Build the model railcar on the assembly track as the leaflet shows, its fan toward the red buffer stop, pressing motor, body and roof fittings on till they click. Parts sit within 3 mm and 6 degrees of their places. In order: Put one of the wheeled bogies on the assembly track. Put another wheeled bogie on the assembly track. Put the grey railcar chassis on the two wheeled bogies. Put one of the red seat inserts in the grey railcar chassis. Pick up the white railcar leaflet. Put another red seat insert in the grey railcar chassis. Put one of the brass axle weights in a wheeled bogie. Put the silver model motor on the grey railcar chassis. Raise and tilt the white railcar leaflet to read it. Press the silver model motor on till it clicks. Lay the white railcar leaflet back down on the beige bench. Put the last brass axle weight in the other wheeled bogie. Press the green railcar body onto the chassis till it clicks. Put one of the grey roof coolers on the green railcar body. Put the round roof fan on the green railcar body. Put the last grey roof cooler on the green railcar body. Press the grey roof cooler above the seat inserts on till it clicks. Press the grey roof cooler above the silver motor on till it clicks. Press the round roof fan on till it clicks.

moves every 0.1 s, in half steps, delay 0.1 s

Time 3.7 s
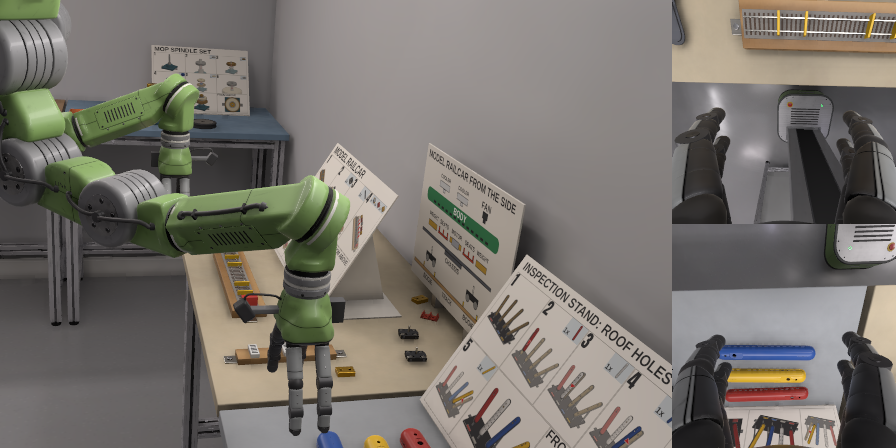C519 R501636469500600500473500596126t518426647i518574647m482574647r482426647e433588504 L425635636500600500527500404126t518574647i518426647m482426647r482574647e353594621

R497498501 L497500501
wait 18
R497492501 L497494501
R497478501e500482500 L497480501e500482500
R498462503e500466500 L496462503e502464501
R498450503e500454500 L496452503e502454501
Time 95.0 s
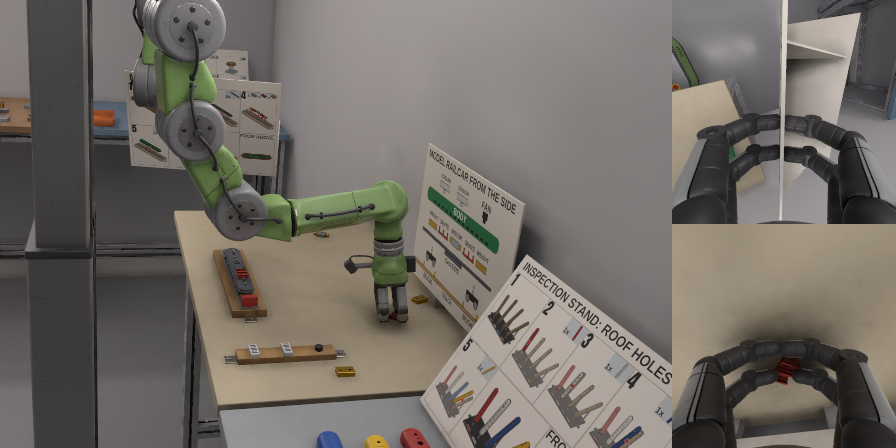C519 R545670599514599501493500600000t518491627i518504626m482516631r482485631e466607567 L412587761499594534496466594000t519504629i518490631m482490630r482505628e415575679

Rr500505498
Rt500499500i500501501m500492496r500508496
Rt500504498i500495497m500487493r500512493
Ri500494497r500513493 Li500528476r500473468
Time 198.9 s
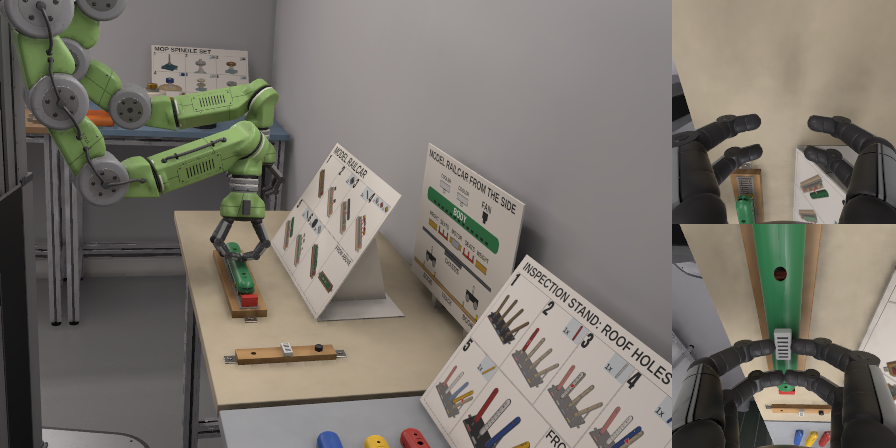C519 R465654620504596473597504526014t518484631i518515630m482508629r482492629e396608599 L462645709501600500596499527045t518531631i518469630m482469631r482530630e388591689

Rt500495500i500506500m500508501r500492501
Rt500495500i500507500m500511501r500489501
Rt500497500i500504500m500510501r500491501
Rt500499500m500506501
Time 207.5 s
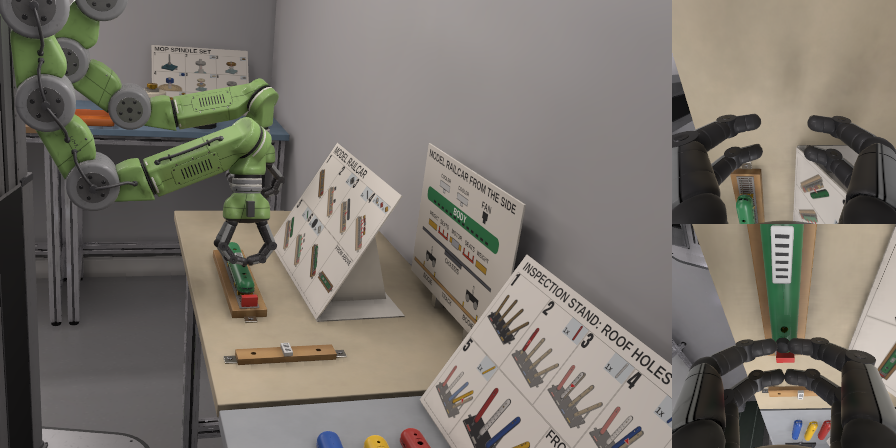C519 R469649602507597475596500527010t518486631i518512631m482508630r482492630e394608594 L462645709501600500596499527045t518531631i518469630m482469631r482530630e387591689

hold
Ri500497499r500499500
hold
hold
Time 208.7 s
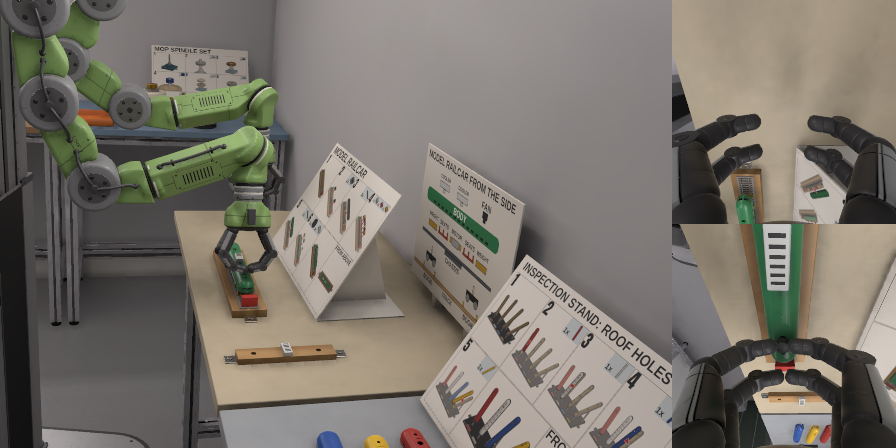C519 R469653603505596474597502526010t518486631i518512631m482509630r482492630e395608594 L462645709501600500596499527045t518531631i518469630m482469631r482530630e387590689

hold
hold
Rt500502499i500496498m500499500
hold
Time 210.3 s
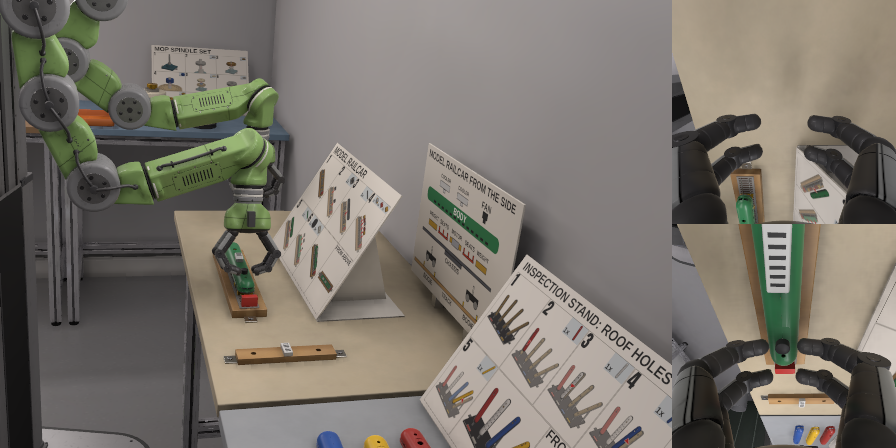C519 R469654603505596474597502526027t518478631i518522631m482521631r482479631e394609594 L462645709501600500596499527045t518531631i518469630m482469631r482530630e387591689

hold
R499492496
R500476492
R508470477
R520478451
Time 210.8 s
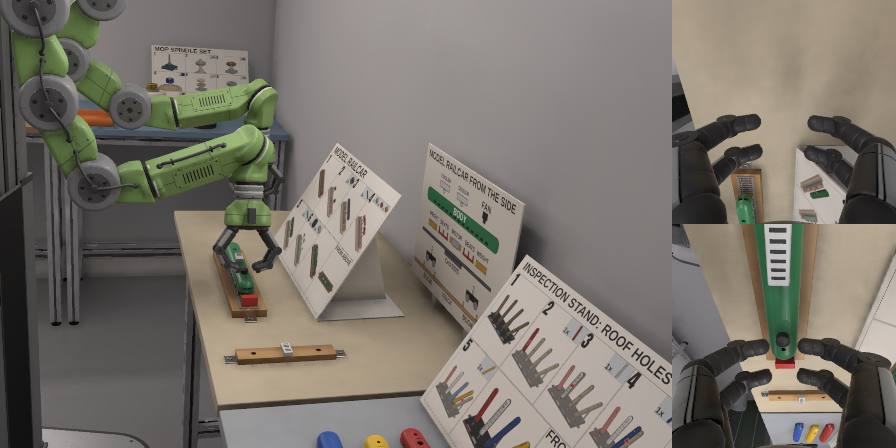C519 R470650601506596474597501526027t518479631i518522631m482521631r482479631e395608594 L462645709501600500596499527045t518531631i518469630m482469631r482530630e387590689

R532490427
R539500413
R541508405
R542512403499500498500
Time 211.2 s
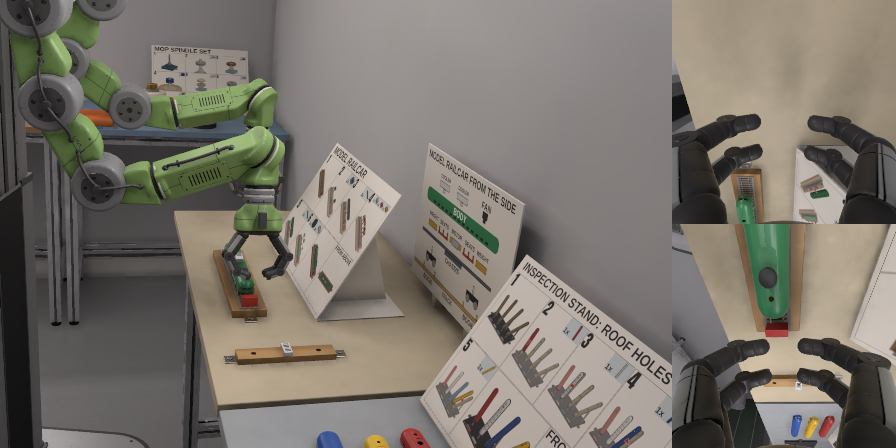C519 R478650584505597474597502526027t518479631i518522631m482521631r482479631e400607590 L462645709501600500596499527045t518531631i518469630m482469631r482530630e387591689

R542512403
R541512405
R541514405500498498500
R541514405
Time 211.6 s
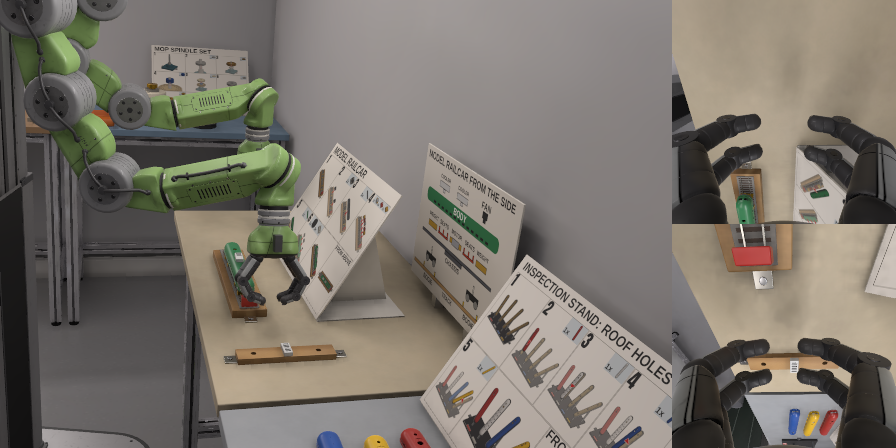C519 R487653564506597475596501526027t518479631i518522631m482521631r482479631e408605584 L462645709501600500596499527045t518531631i518469630m482469631r482530630e387591689

R538516412
R532516425
R524518444
R515518464499500496500
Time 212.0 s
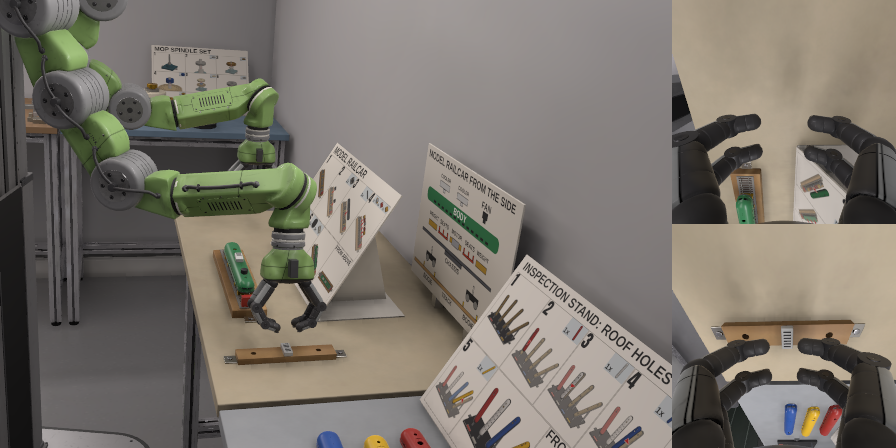C519 R495657548506597475596501526027t518479631i518522631m482521631r482479631e415601578 L462645708501600500596499527045t518531631i518469630m482469631r482530630e387591689

R506514485
hold
hold
R498500501500500500500
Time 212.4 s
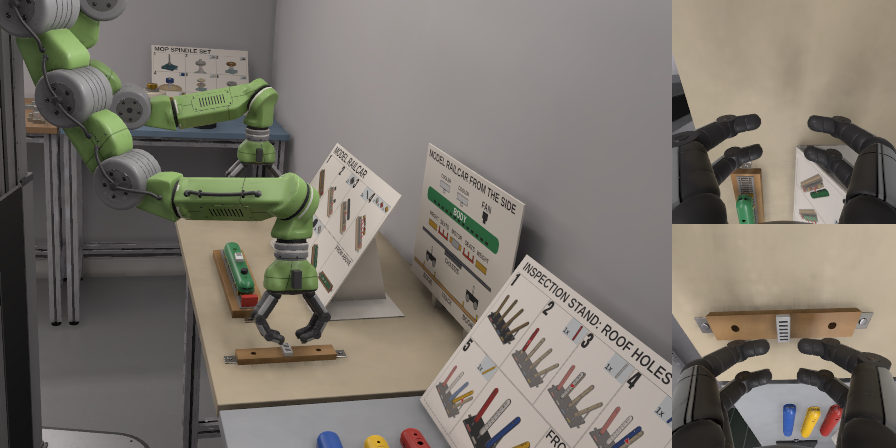C519 R495659546507596475596500526027t518479631i518522631m482521631r482479631e415601578 L462645709501600500596499527045t518531631i518469630m482469631r482530630e387591689

hold
R498498500
hold
hold
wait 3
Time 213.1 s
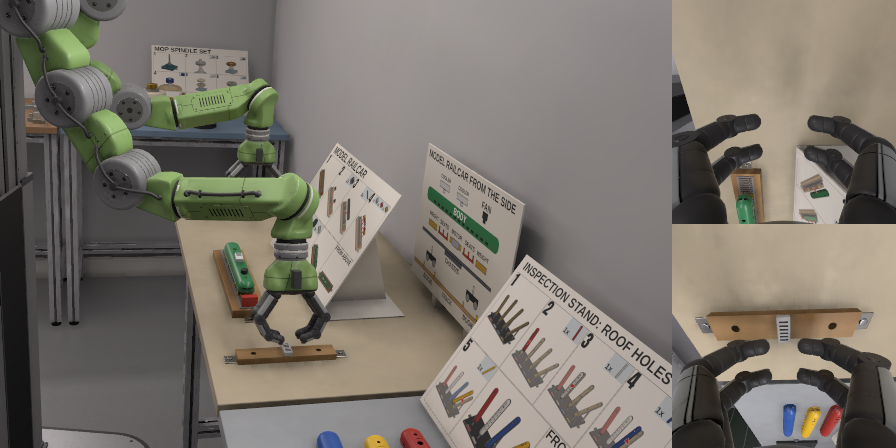C519 R495659546507596475596500526027t518479631i518522631m482521631r482479631e415600578 L462645709501600500596499527045t518531631i518469630m482469631r482530630e387591689

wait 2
R500508502
R500518502
R498524501
R498524501
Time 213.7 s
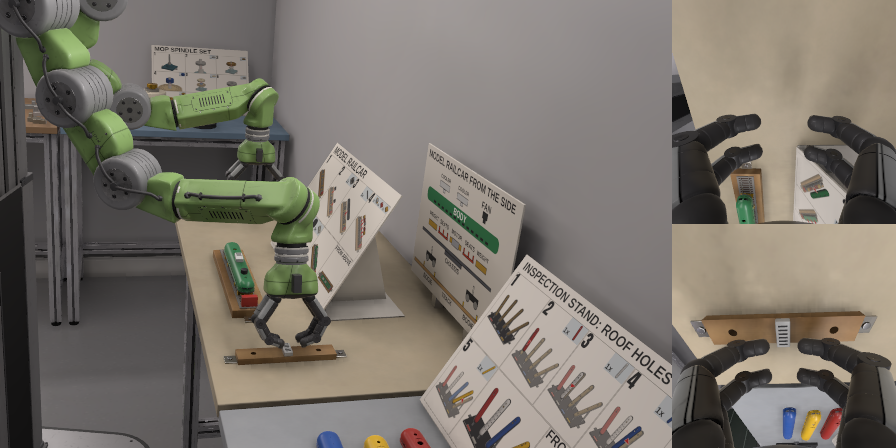C519 R496662546507596475596500526027t518479631i518522631m482521631r482479631e416600578 L462645709501600500596499527045t518531631i518469630m482469631r482530630e387591689

R500520500
R500514500
R498506500
hold
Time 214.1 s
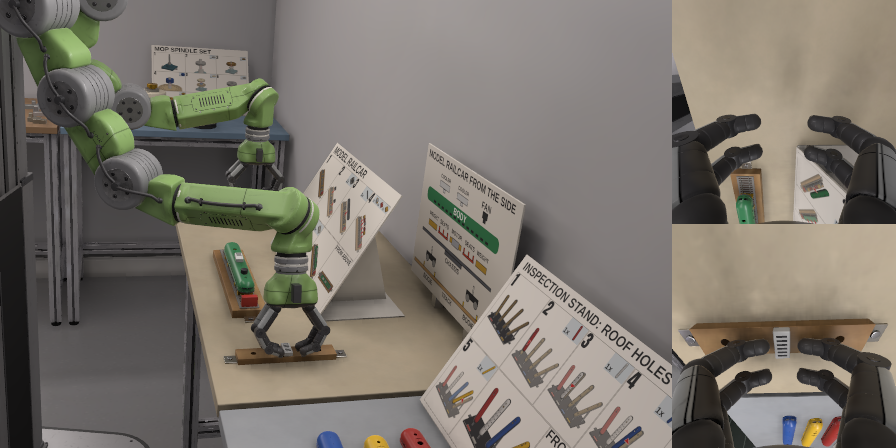C519 R496666546507596475596500526027t518479631i518522631m482521631r482479631e416600578 L462645709501600500596499527045t518531631i518469630m482469631r482530630e387590689

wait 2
Rt500506500i500494500m500495500r500505500
Ri500490500
Ri500495500m500495500r500505500
Rt500502500i500495500m500495500r500505500
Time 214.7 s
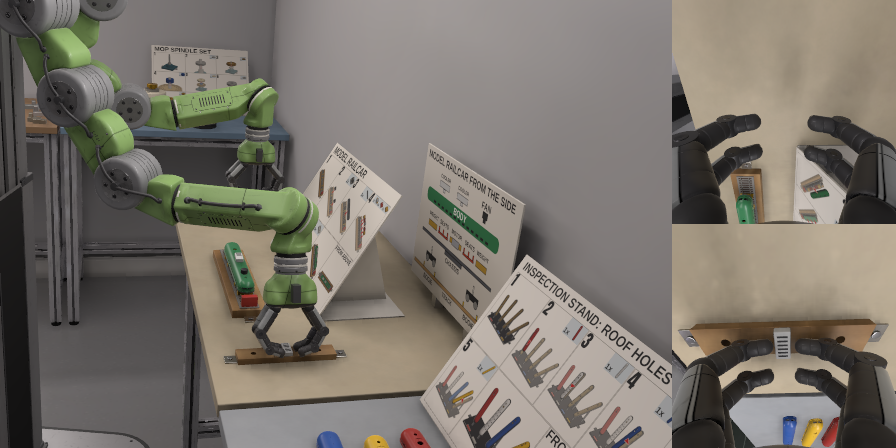C519 R496666546507597475596500526015t518484631i518515630m482517631r482483631e416600578 L462645709501600500596499527045t518531631i518469630m482469631r482530630e387591689

Rt500497500i500500501m500495500r500505500
Rt500499499i500497498m500498498r500503498
Rt500503498i500493496m500494496r500506496
Rt500509496i500487493m500489493r500511493
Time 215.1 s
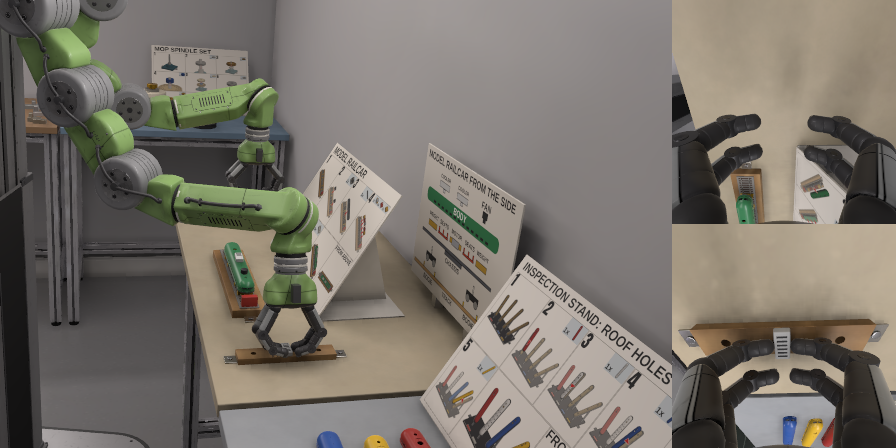C519 R496666546507597475596500526014t518483630i518513630m482513630r482488630e416600578 L462645709501600500596499527045t518531631i518469630m482469631r482530630e387591689

R498490501m500490495r500510495
R497476503t500506498i500491497m500497499r500503499
R491464519t500503499i500494498m500502502r500498502
R481460543i500494498
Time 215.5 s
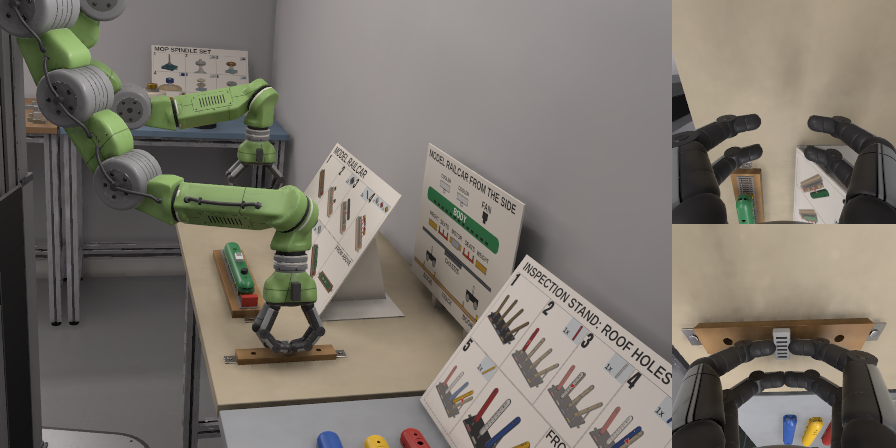C519 R496663546507596475596500526011t518485630i518512630m482507626r482494627e415601578 L462645708501600500596499527045t518531631i518469630m482469631r482530630e387590689

R471462567i500493497m500500501r500499501
R465466586t500505497i500492496m500498499r500502499
R460474599t500506497i500491496m500497499r500503499
R457478603t500506496i500490495m500496498r500504498
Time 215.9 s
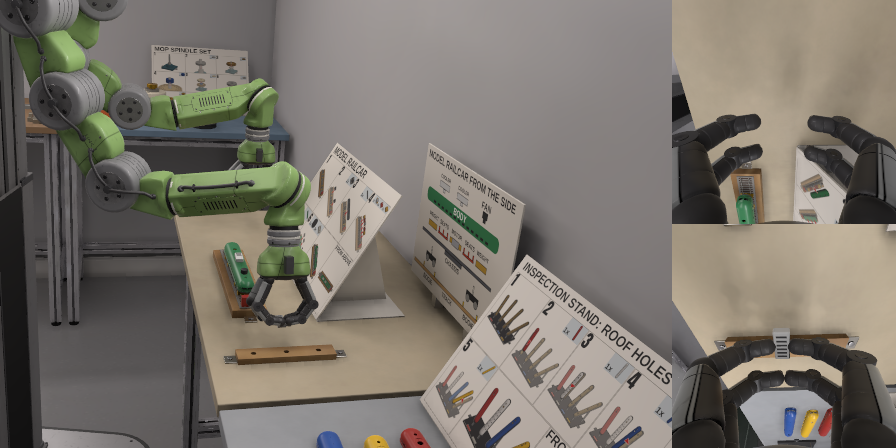C519 R490656561508596474596499527011t518485630i518512630m482507627r482493628e407605585 L462645709501600500596499527045t518531631i518469630m482469631r482530630e387590689

R457480601t500507496i500489494r500504498
R459482601m500496498
R459482601m500497498
R457482601t500506497i500490495r500503499
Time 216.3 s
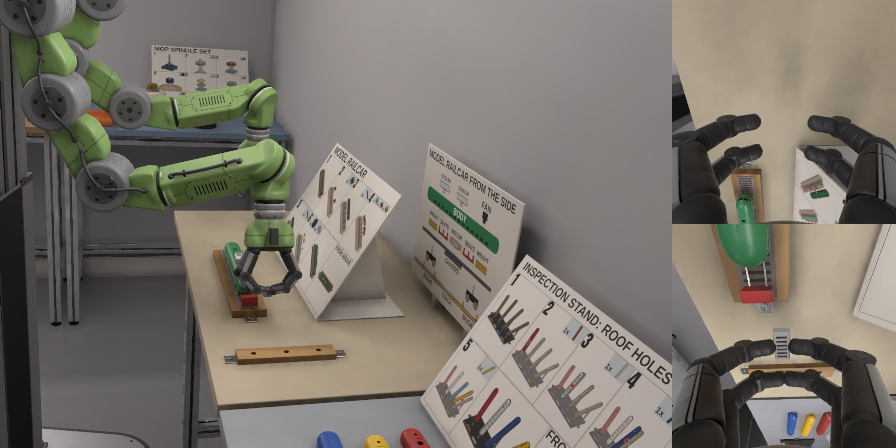C519 R481652582508596474596499526011t518485630i518512630m482506627r482494627e401607591 L462645709501600500596499527045t518531631i518469630m482469631r482530630e387591689

R457480601m500498499r500502499
R459480603t500505497i500491495
R459482603501500502500m500499499
R459482601r500501499
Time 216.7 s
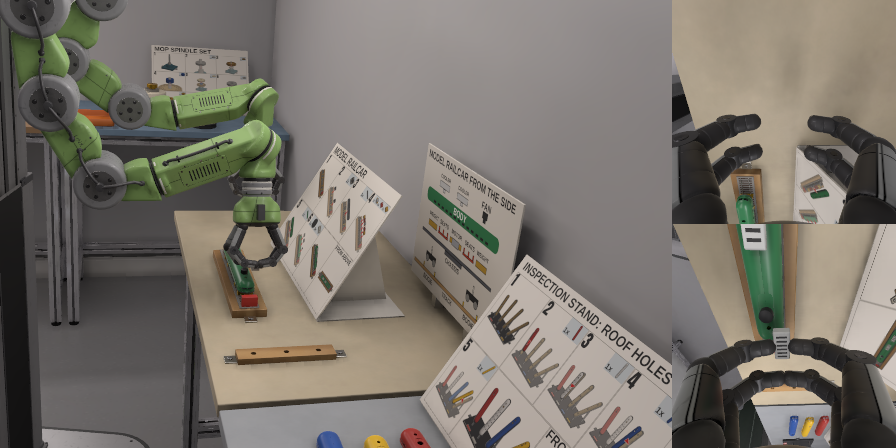C519 R473648603508596474596499526011t518485630i518512630m482506627r482494627e397607596 L462645709501600500596499527045t518531631i518469630m482469631r482530630e387591689

R457482601t500505498i500492496
R457482601
R461488593t500506497i500491495m500498499r500502499
R466496582
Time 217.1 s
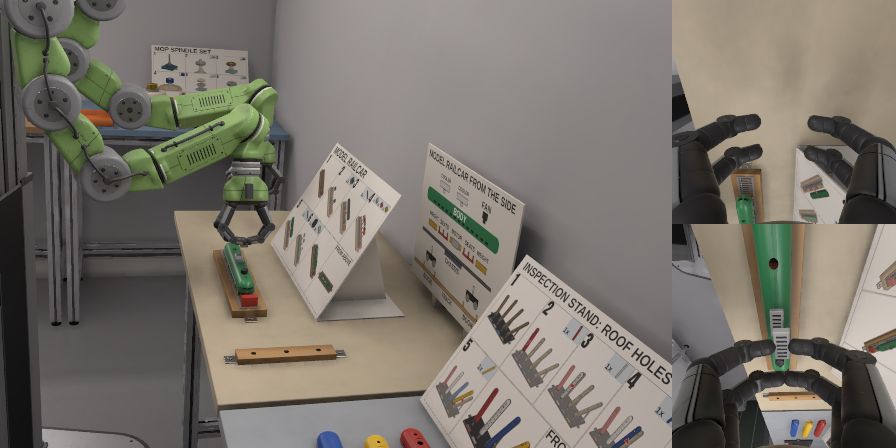C519 R465644625507596474596500527011t518485630i518512630m482507627r482493627e397605602 L462645709501600500596499527045t518531631i518469630m482469631r482530630e387590689

R474506557
R484516531t500505498i500492496m500499500r500501500
R494518509t500504498i500493497m500500501r500500501
R498510501t500502499i500496499m500503502r500497502
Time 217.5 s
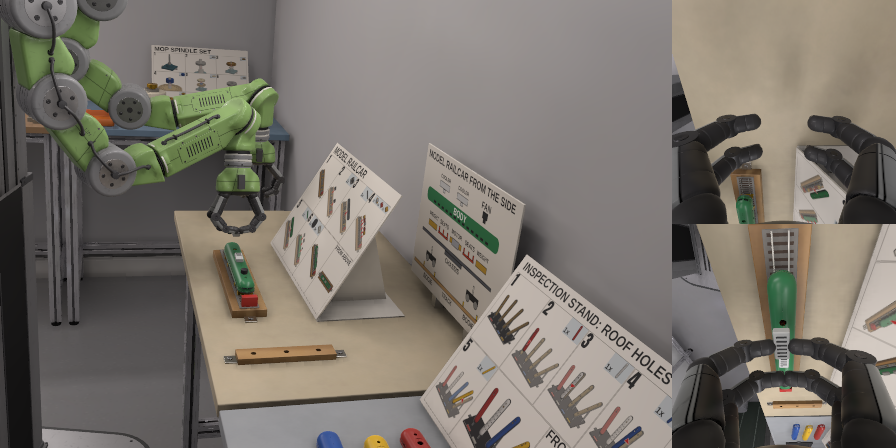C519 R460646635507596474596500526011t518485630i518512630m482507627r482493628e397605605 L462645709501600500596499527045t518531631i518469630m482469631r482530630e387591689

Ri500496498
hold
Rr500499500
Rt500503498i500495497m500499499r500500499
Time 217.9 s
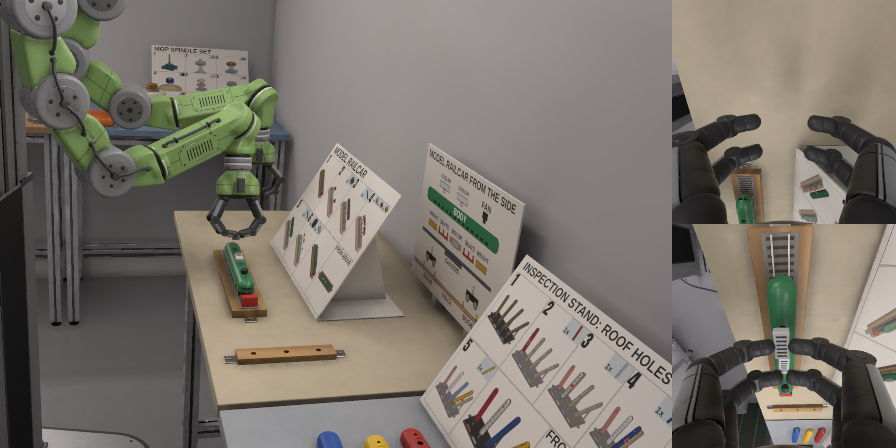C519 R460647635507597475596500526012t518484631i518512631m482509629r482491629e397605605 L462645709501600500596499527045t518531631i518469630m482469631r482530630e387591689

Rt500504498r500501499
Ri500494497
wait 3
R497500495
hold
hold
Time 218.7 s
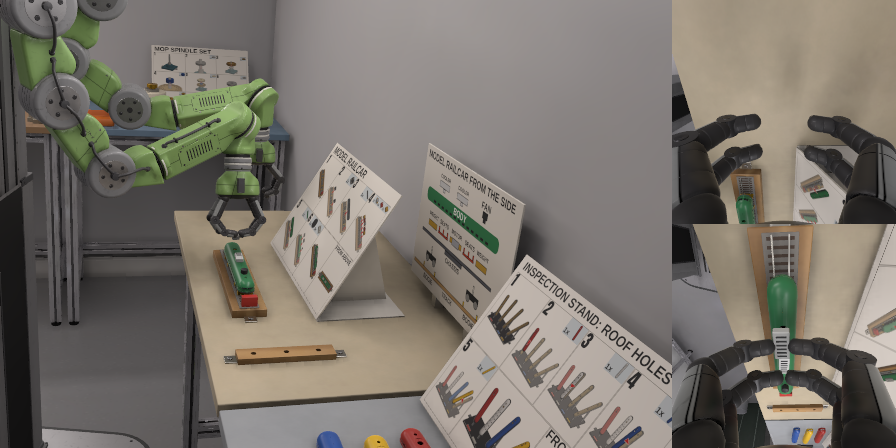C519 R460647635507597475596500527012t518484630i518512630m482509628r482491628e397605605 L462645709501600500596499527045t518531631i518469630m482469631r482530630e387591689

hold
R499506498
R501512496500500502500
R501518496
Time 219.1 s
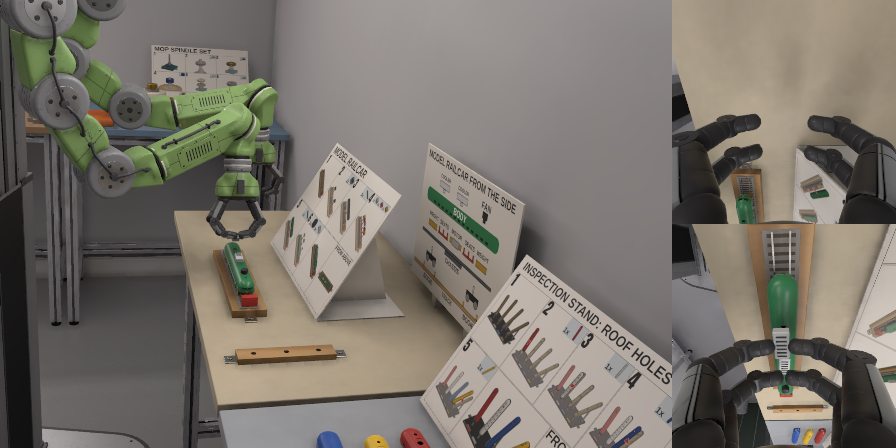C519 R460649635506596474596501526012t518484630i518512630m482509628r482491628e397606605 L462645709501600500596499527045t518531631i518469630m482469631r482530630e387591689

R500518498500500502500
R499516498
R499512498
R499508498500500500500
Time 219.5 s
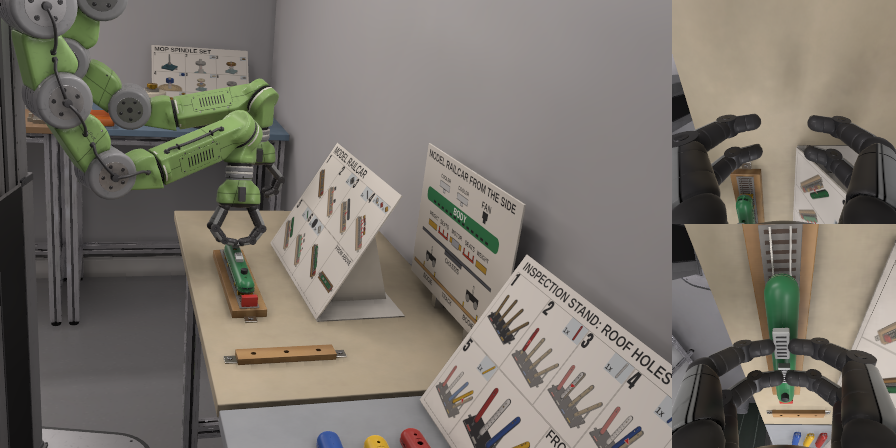C519 R461652634505596474596502526012t518484630i518512630m482509628r482491628e397606605 L462645709501600500596499527045t518531631i518469630m482469631r482530630e387591689

R498506500
R498508500
R499508498
Rm500499499r500501499
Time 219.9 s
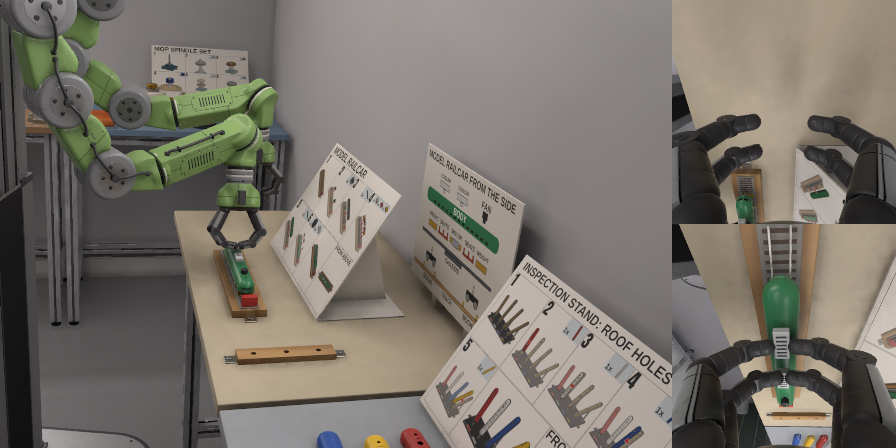C519 R461654635505596474596502526012t518484630i518512630m482509628r482491628e397606605 L462645709501600500596499527045t518531631i518469630m482469631r482530630e387590689

R497502497t500504498
Rt500505498i500493497m500498499r500502499
Rt500506497i500492496m500497499r500503499
Rt500507497i500490495m500496498r500504498
Ri500489495m500496498r500504498
Rt500508496i500488494m500495497r500505497
hold
Rt500506497i500491496m500497498r500503498
Rt500502500i500497499m500499500r500501500
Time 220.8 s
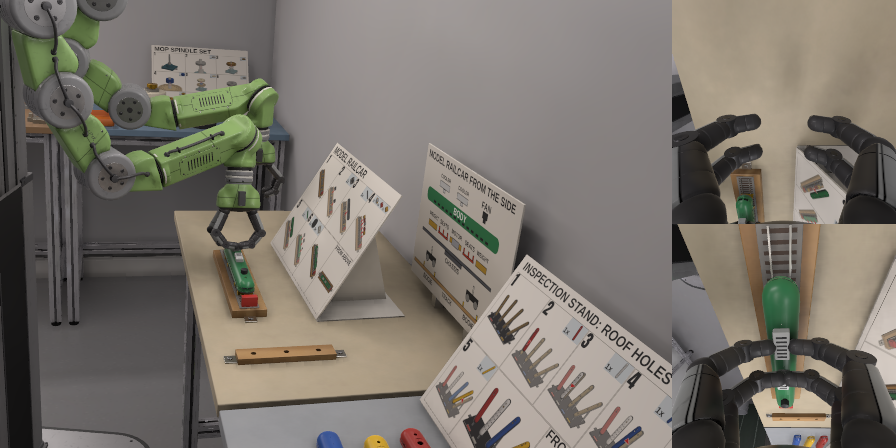C519 R461654635505596474596502526011t518485630i518512630m482506627r482494627e397606605 L462645709501600500596499527045t518531631i518469630m482469631r482530630e387591689

Rt500499500i500501500m500501500r500499500
Rt500498500
Rt500498500i500502500m500502500r500498500
R499500498t500497500i500502500m500503500r500497500
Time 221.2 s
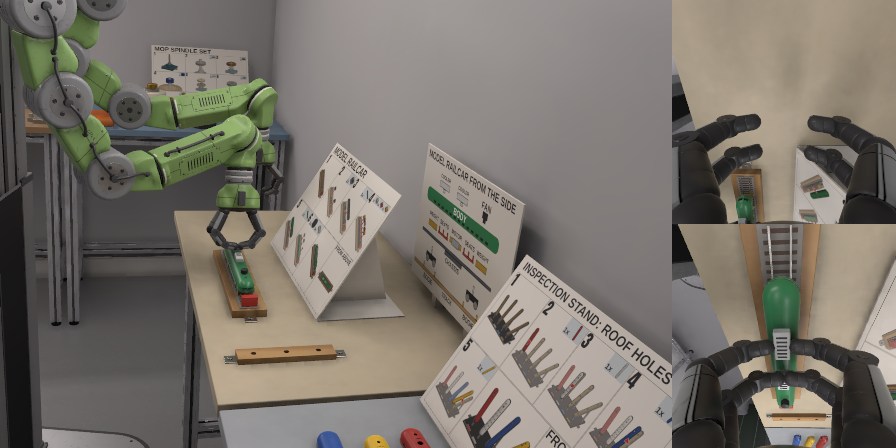C519 R461654635505596474596502526014t518483630i518514630m482507627r482492627e397606605 L462645709501600500596499527045t518531631i518469630m482469631r482530630e387591689

Rt500495500i500506500m500508501r500492501
Rt500496500i500506500m500510502r500490502
Rt500499500m500509502r500491502
Ri500502501m500506502r500494502
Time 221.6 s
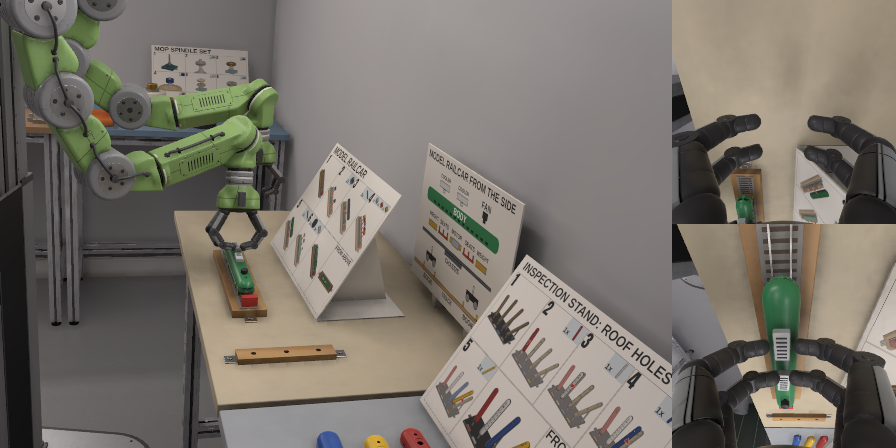C519 R461655634505596474596502526025t518479630i518519630m482516628r482484629e397606605 L462645709501600500596499527045t518531631i518469630m482469631r482530630e387591689

hold
hold
Rt500500501m500501501
R499494498
R499488498
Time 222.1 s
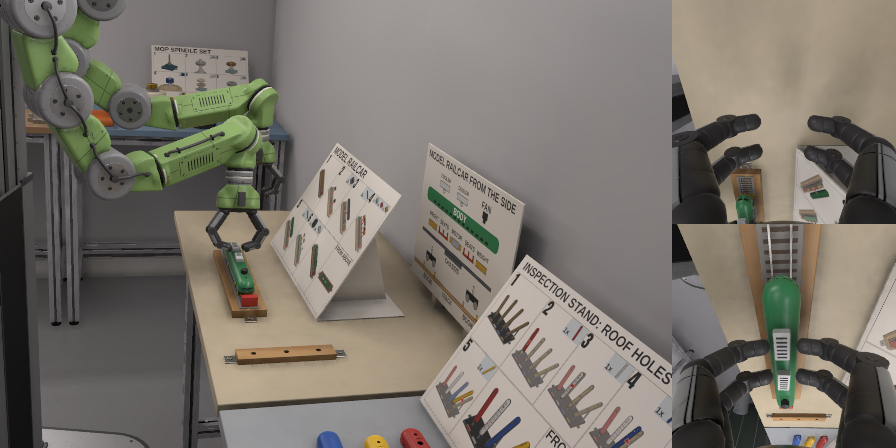C519 R461654634505596474596502526025t518479631i518520631m482520630r482480630e397606605 L462645709501600500596499527045t518531631i518469630m482469631r482530630e387591689

R499484498
R498484500
R498484500
R498486500
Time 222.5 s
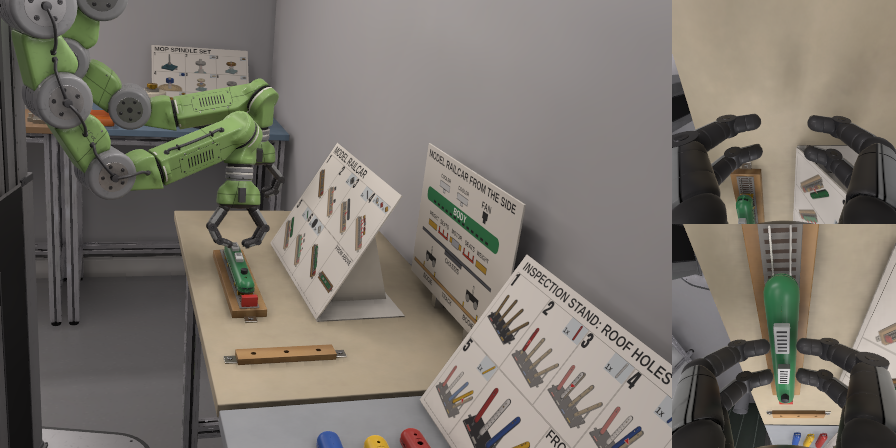C519 R461651635505596474596502526025t518479631i518520631m482521631r482480630e397606605 L462645709501600500596499527045t518531631i518469630m482469631r482530630e387591689

R499490498
hold
hold
hold
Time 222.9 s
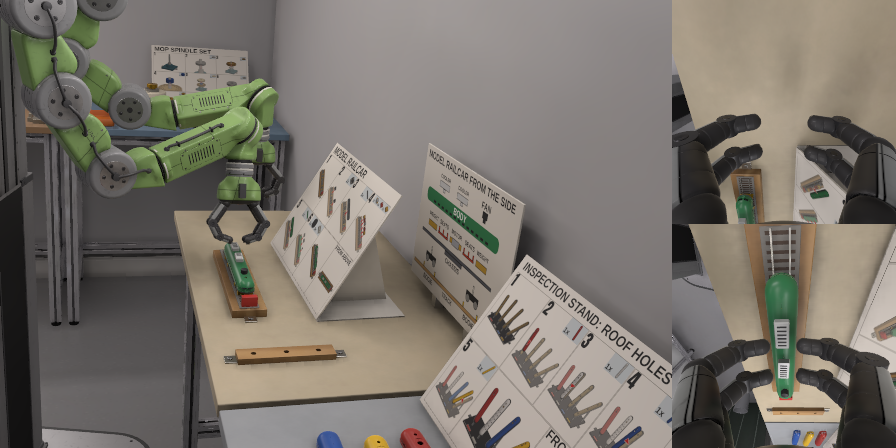C519 R461650634505596474596502526025t518479631i518520631m482521631r482480630e397606605 L462645709501600500596499527045t518531631i518469630m482469631r482530630e387591689

Rt500506500i500495500m500495500r500504501
hold
Ri500495500m500495500r500505500
Rt500503500i500495500m500495500r500505500
Rt500503500i500495500m500495500r500505500
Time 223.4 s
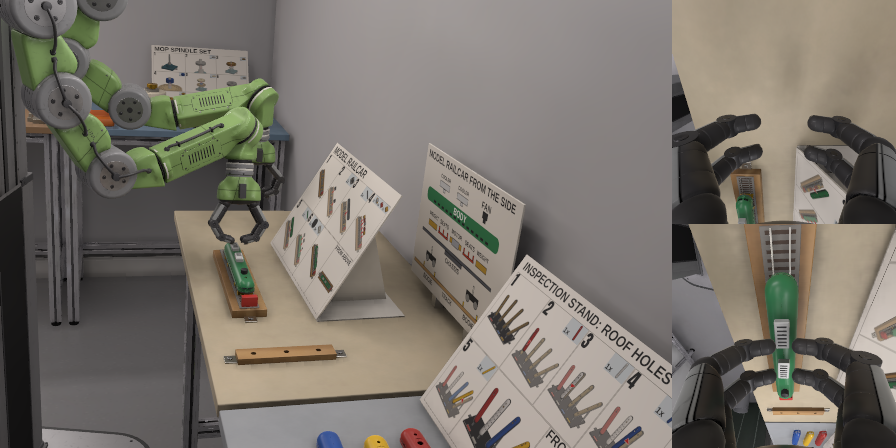C519 R461650634505596474596502526013t518485631i518515631m482515631r482485631e398606605 L462645709501600500596499527045t518531631i518469630m482469631r482530630e387591689

Ri500495500m500495500r500505500
Rt500504500i500495500m500495500r500505500
Rt500504500i500495500m500495500r500505500
Rt500504500i500495500m500495500r500505500
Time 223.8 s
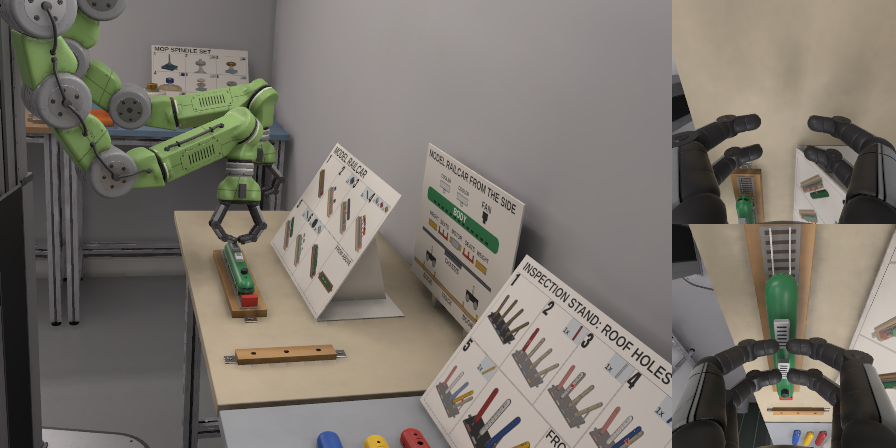C519 R461650634505596474596502526003t518490631i518509631m482509631r482491631e398606605 L462645709501600500596499527045t518531631i518469630m482469631r482530630e387591689

Rt500504500i500495500m500495500r500505500
R496500499500500498500t500505500
R496500499501500496500t500501498i500497498m500497498r500503498
R496502499501500496500t500503498i500495497m500495497r500506497
